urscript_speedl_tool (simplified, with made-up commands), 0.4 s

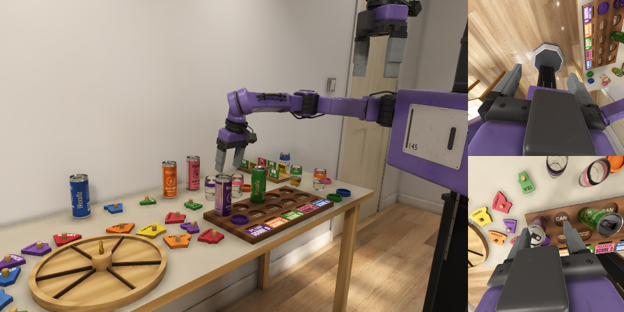R -8 296 1037, -15 98 15, 72 0 69, 67. L 295 -9 725, 0 100 0, -24 0 97, 94. Base. Camera 466, 1 25 97, 100 -4 0

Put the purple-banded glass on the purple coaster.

right: speedl(in_tool([0.201, 0.068, 0.037, 0.00, -0.01, 0.00]), a=5)
right: rq_move(73)
left: speedl(in_tool([0.000, 0.000, 0.000, 0.00, 0.00, 0.00]), a=5)
left: rq_move(0)
set_base([0.000, 0.000, 0.000])
